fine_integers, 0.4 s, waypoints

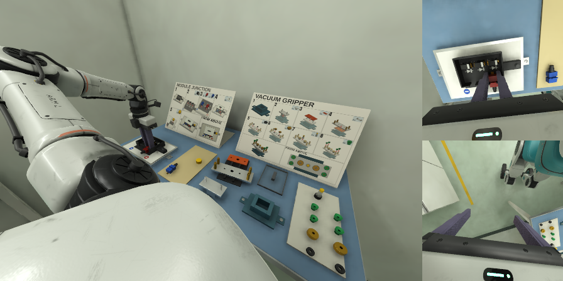R 321 -310 257, 0 0 -100, 0 100 0, 128. L 101 720 38, 0 0 -100, 49 -87 0, 23. Base. Head 63 33. Camera 111 79 443, 38 75 -55, 89 -46 0
32075,-31047,25676,12,31409,6,12800,10050,72015,3812,-30401,-7906,56,2283,0,0,0,10976,5781

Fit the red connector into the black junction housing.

32074,-31032,25675,12,31410,1,12800,10057,72016,3689,-30402,-7910,50,3783,-19,-11,2,10970,5781
